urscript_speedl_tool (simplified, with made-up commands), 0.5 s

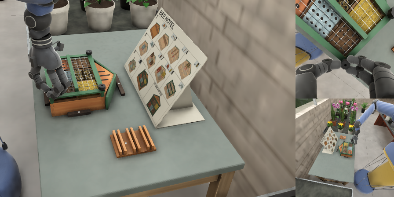R -280 656 880, 3 100 -2, 85 -4 -53, 11, tips 0 -19 158, 15 15 160, -15 13 160. Base. Camera 754, 4 60 80, 100 -7 0

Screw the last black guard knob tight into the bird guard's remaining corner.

speedl(in_tool([0.001, 0.000, 0.007, 0.00, 0.00, 0.00]), a=5)
rq_move(255)
set_thumb([0.000, -0.001, -0.001])
set_index([0.000, 0.002, 0.000])
set_middle([0.000, 0.000, 0.000])
set_base([0.000, 0.000, 0.000])
